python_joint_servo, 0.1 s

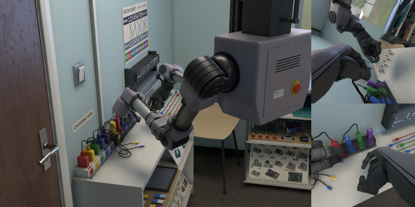R joints 51 -11 51 14 -83 26, 672 -65 115, -34 52 -78, 91 -3 -41, 9, tips 15 29 109, 22 63 110, 5 44 74, -11 40 66, -27 37 60. L joints 32 -9 77 56 -60 -90, 691 13 154, 64 -39 -66, -9 82 -57, 5, tips 22 -38 125, 21 -52 120, 5 -66 125, -11 -32 67, -26 -32 61. Torso joints 457. Base. Camera -715 990 785, 75 -58 -34, -62 -79 -3
right.servo_j([0.890, -0.188, 0.887, 0.249, -1.441, 0.453])
right.gripper.move(0.009)
right.move_thumb(0.015, 0.029, 0.109)
right.move_index(0.022, 0.063, 0.110)
right.move_middle(0.005, 0.044, 0.074)
right.move_ring(-0.011, 0.040, 0.066)
right.move_little(-0.027, 0.037, 0.060)
left.servo_j([0.562, -0.159, 1.349, 0.977, -1.045, -1.564])
left.gripper.move(0.005)
left.move_thumb(0.022, -0.038, 0.125)
left.move_index(0.021, -0.052, 0.120)
left.move_middle(0.005, -0.066, 0.125)
left.move_ring(-0.011, -0.032, 0.067)
left.move_little(-0.026, -0.032, 0.061)
torso.move(0.457)
base.move(0.000, 0.000, 0.000)

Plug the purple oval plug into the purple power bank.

right.gripper.move(0.010)
right.move_middle(0.005, 0.043, 0.074)
right.move_ring(-0.012, 0.040, 0.066)
right.move_little(-0.027, 0.037, 0.059)
left.servo_j([0.584, -0.188, 1.363, 0.811, -1.090, -1.603])
left.gripper.move(0.000)
left.move_thumb(0.027, -0.078, 0.102)
left.move_index(0.020, -0.029, 0.105)
left.move_ring(-0.011, -0.033, 0.067)
left.move_little(-0.026, -0.033, 0.060)
